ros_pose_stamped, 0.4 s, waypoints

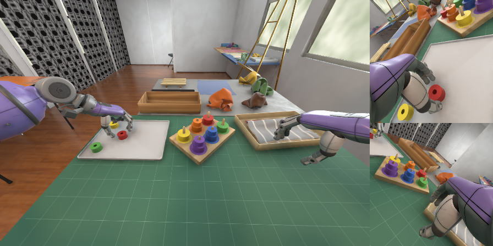R 433 -274 122, 16 7 -98, 92 36 18, 60, tips 15 9 125, 21 84 125, 4 84 125, -13 85 122. L 594 257 37, 0 0 -100, -69 72 0, 48, tips 15 -15 124, 24 -78 126, 7 -78 125, -10 -40 66. Base. Head 0 37. Camera 219 0 362, 80 0 -60, 0 -100 0
right_pose: {position: {x: 0.4333, y: -0.2744, z: 0.1221}, orientation: {x: 0.560, y: 0.824, z: 0.074, w: 0.049}}
right_gripper: {position: 0.0597}
right_thumb: {thumb_x: 0.0150, thumb_y: 0.0094, thumb_z: 0.1246}
right_index: {index_x: 0.0207, index_y: 0.0843, index_z: 0.1253}
right_middle: {middle_x: 0.0039, middle_y: 0.0840, middle_z: 0.1254}
right_ring: {ring_x: -0.0129, ring_y: 0.0847, ring_z: 0.1218}
left_pose: {position: {x: 0.5938, y: 0.2573, z: 0.0373}, orientation: {x: 0.372, y: -0.928, z: -0.001, w: 0.001}}
left_gripper: {position: 0.0479}
left_thumb: {thumb_x: 0.0149, thumb_y: -0.0153, thumb_z: 0.1245}
left_index: {index_x: 0.0239, index_y: -0.0780, index_z: 0.1256}
left_middle: {middle_x: 0.0067, middle_y: -0.0783, middle_z: 0.1251}
left_ring: {ring_x: -0.0099, ring_y: -0.0404, ring_z: 0.0656}
base: {forward: 0.0000, left: 0.0000, turn_left: 0.000}
head: {pan: 0.000, tilt: 0.649}

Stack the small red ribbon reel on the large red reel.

right_pose: {position: {x: 0.4333, y: -0.2744, z: 0.1222}, orientation: {x: 0.560, y: 0.824, z: 0.074, w: 0.049}}
right_thumb: {thumb_x: 0.0150, thumb_y: 0.0097, thumb_z: 0.1246}
right_index: {index_x: 0.0207, index_y: 0.0844, index_z: 0.1253}
right_middle: {middle_x: 0.0039, middle_y: 0.0841, middle_z: 0.1254}
right_ring: {ring_x: -0.0129, ring_y: 0.0848, ring_z: 0.1218}
left_pose: {position: {x: 0.5937, y: 0.2572, z: 0.0219}, orientation: {x: 0.372, y: -0.928, z: -0.001, w: 0.000}}
left_gripper: {position: 0.0480}
left_thumb: {thumb_x: 0.0149, thumb_y: -0.0154, thumb_z: 0.1245}
left_index: {index_x: 0.0239, index_y: -0.0780, index_z: 0.1255}
left_middle: {middle_x: 0.0067, middle_y: -0.0784, middle_z: 0.1251}
left_ring: {ring_x: -0.0096, ring_y: -0.0404, ring_z: 0.0649}
base: {forward: -0.0001, left: -0.0002, turn_left: 0.000}
head: {pan: 0.002, tilt: 0.649}
